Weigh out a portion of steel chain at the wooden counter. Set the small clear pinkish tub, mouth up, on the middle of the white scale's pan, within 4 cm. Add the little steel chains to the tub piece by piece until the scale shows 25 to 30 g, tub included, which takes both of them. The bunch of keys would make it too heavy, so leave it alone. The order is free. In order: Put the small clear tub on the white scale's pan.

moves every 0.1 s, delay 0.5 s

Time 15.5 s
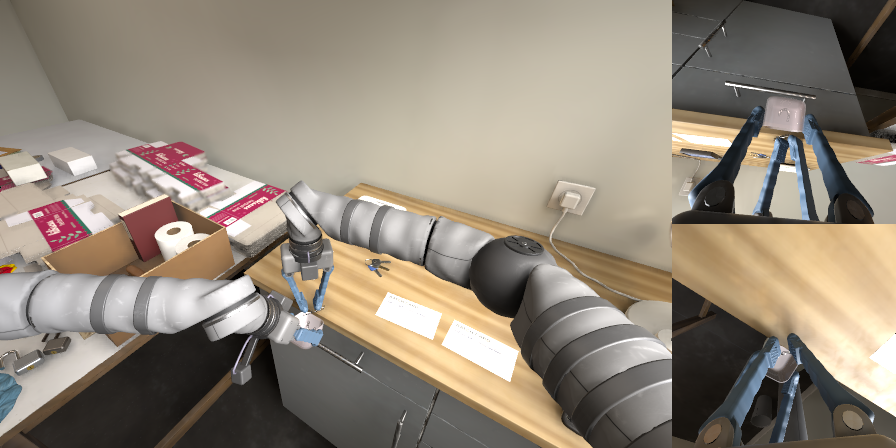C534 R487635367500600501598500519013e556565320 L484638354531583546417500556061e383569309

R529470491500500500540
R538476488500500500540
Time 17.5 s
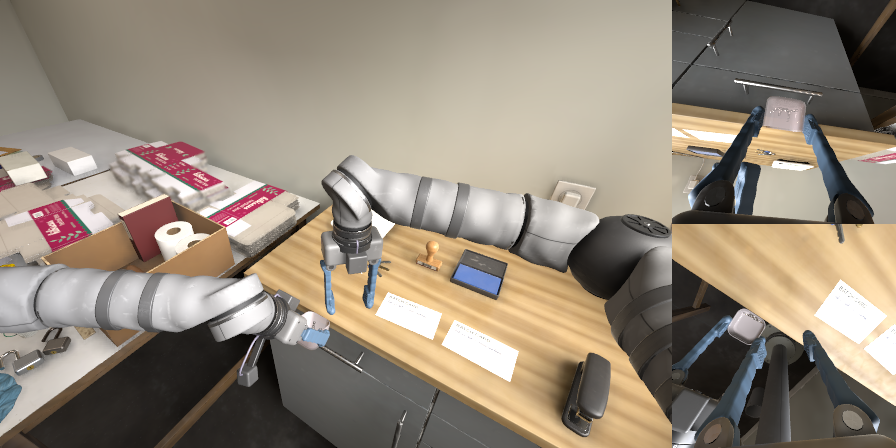C534 R509617353500600500598500519065e583556318 L487633352531583546417500556061e385568311

R545463466 L526490564507497496500
R543465467 L526493566510495495500
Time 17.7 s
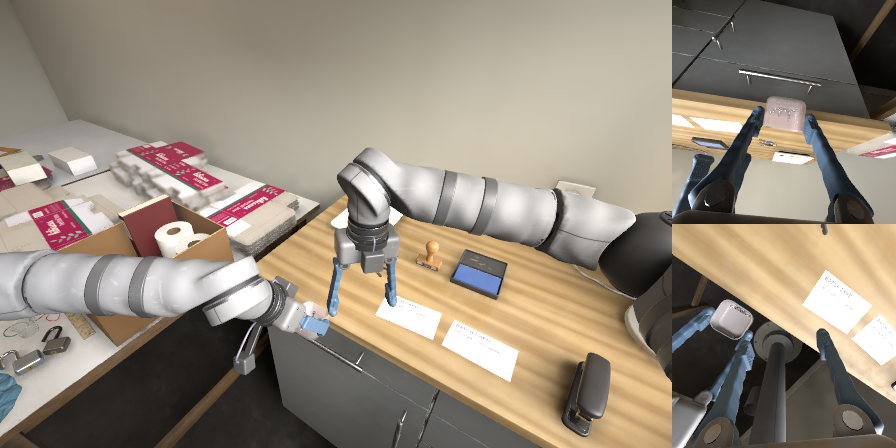C534 R515612348500600501598500519100e590554316 L487625353531583547417500556061e385563312

R537470472 L527494566512494494500
R530476477 L527494566513494494500
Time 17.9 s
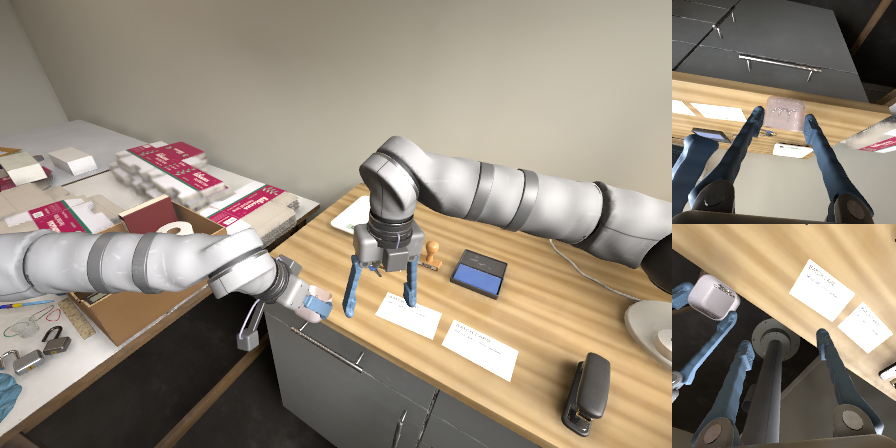C534 R523606343499600501598501519100e598551313 L490618359531583546417500556061e387559313

R519484485 L527494566514494494500e534519514
R510492492 L526495566514494494500e536522513
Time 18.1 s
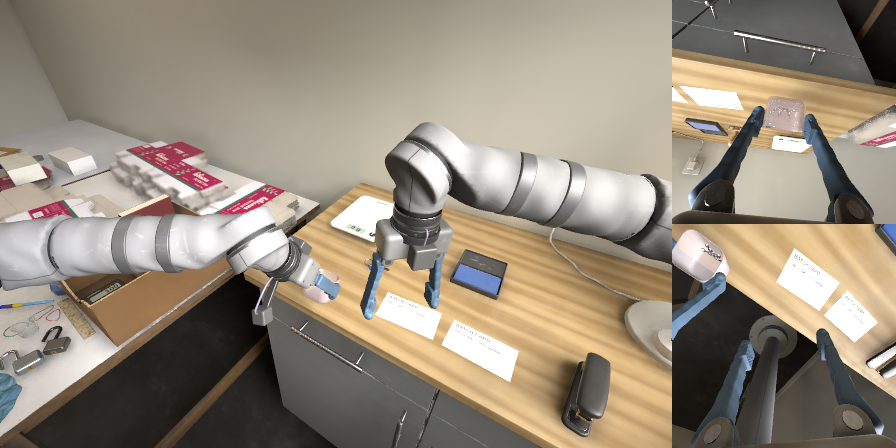C534 R530600337499600501598500519103e606547309 L494615369531582549416500555061e391557316

L527495566514494493500
L526497566514494493500
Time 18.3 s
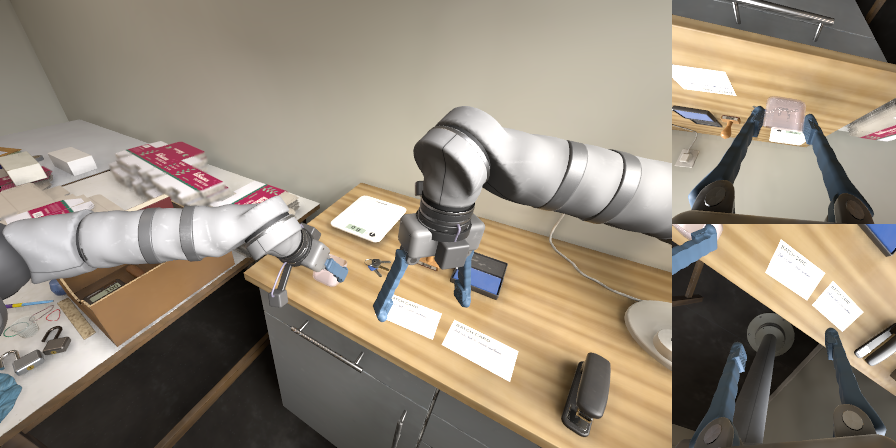C534 R537594332500600501598500519124e613544304 L498614379532578553415499552061e396558319

L527499566514494493500
L526502566514494493500
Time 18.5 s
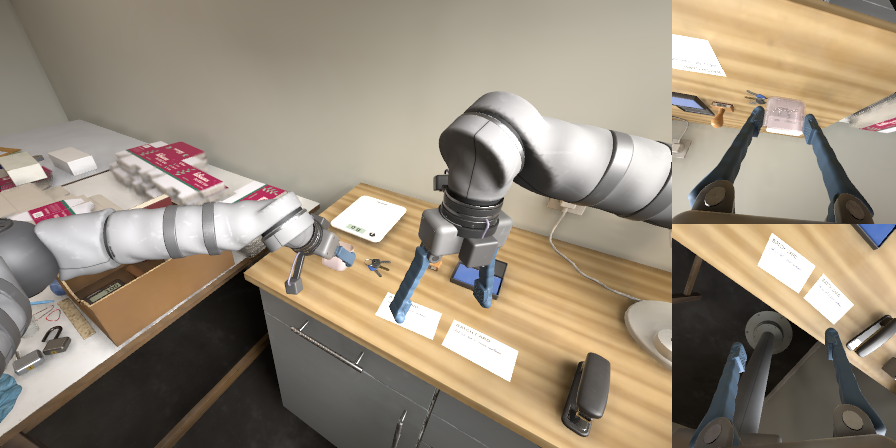C534 R542590328500600501598500519124e618541300 L503613390533573560413499550061e402560322

L527507565512495493500
L526509565511496494500
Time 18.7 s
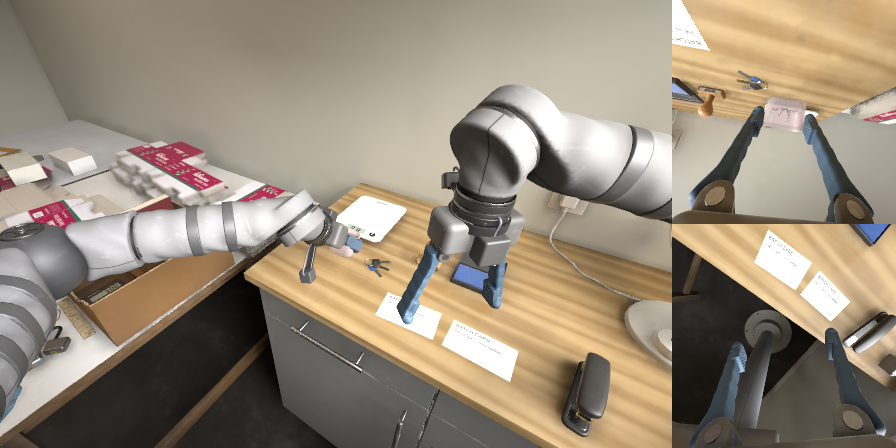C534 R543589327500600501598500519124e620540298 L507612401533568566411498547061e407563325

L525511561
L523512555e571503501
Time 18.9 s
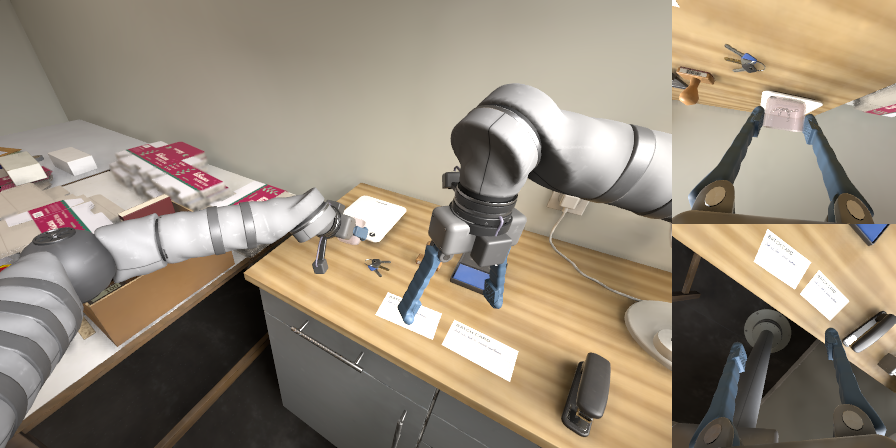C534 R543589327500600500598500519124e620540298 L512611412533561572410498543061e414566326

L519510545e569496498
L514507535e563493495
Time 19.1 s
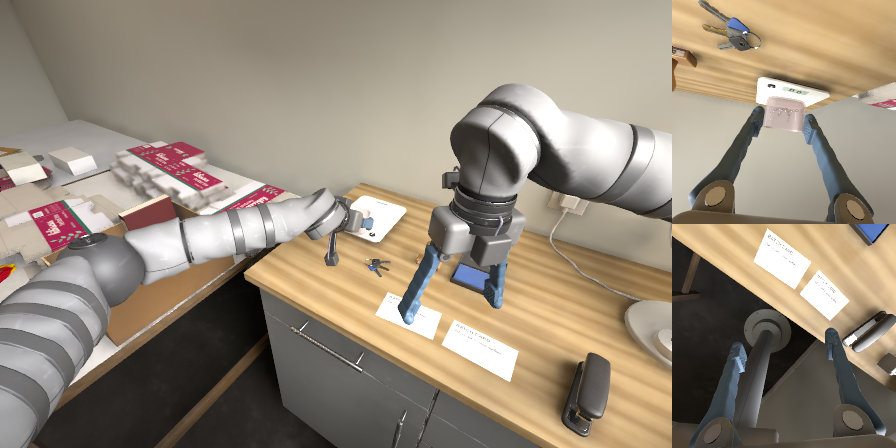C534 R543589327500600500598500519124e620540298 L516611423533555577409499540061e422570328

L508503522e544495495
Le525497496
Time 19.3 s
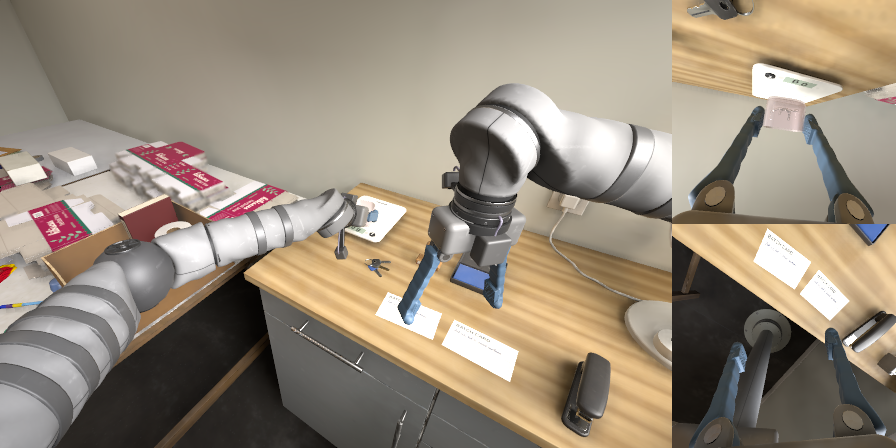C534 R543589327500600500598500519124e620540298 L521613433533550580408500539061e431573329

hold
L500500502
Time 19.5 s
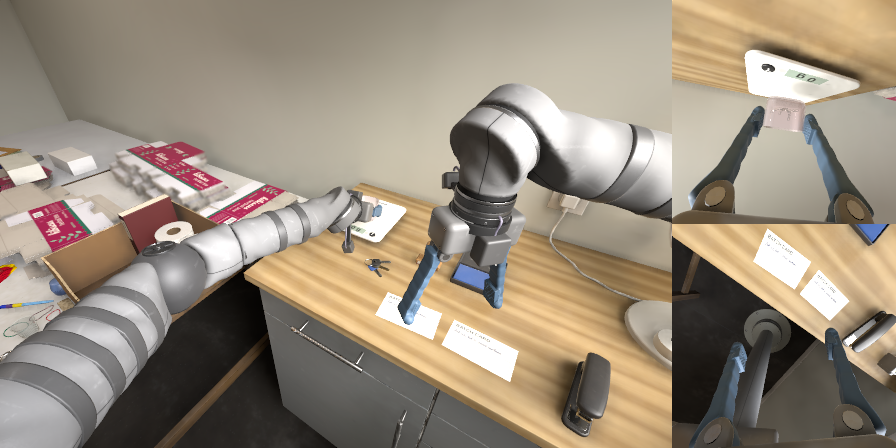C534 R543589327500600500598500519124e620540298 L524615442534548581408500538061e443574329

hold
hold
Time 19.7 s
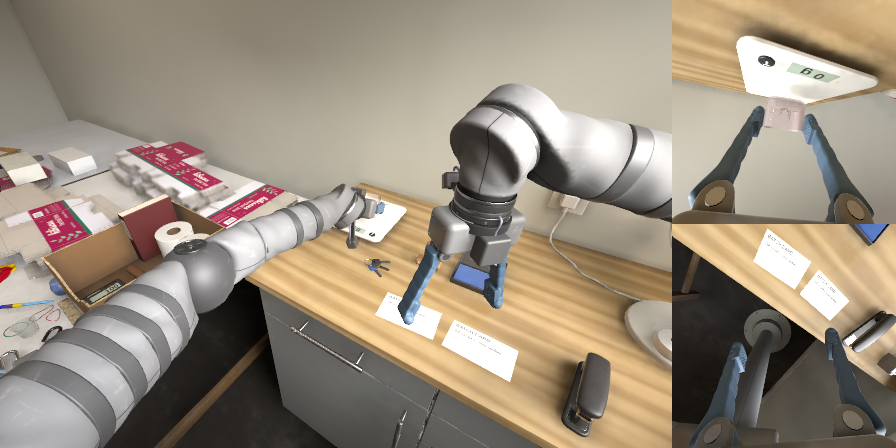C534 R543589327500600500598500519124e620540298 L527616448534548581408500538061e453573329

hold
L500507502
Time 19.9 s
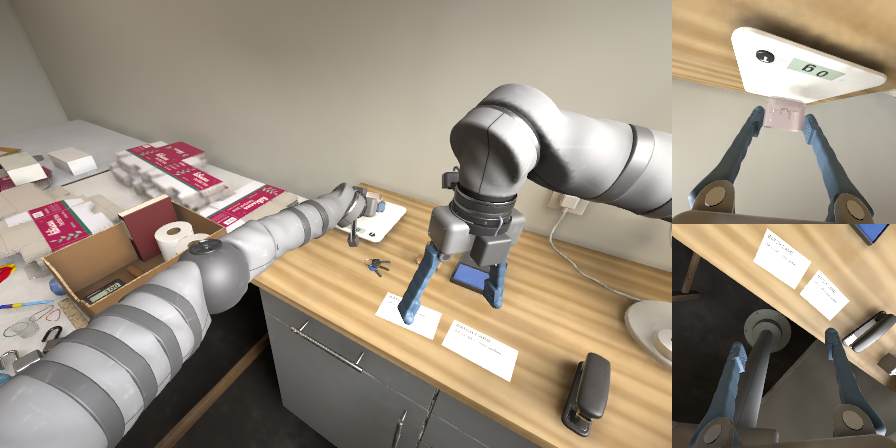C534 R543589327500600500598500519124e620540298 L527616449534548581408500538061e459573328

L501514504
L501517506
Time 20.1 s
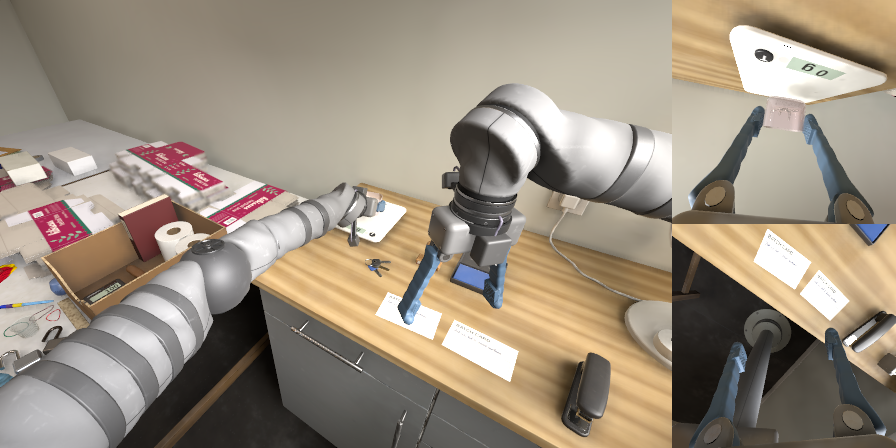C534 R543589327500600500598500519124e620540298 L527616450533547582407500538061e460572328

L501516505
L500511503
L499507501500499500529
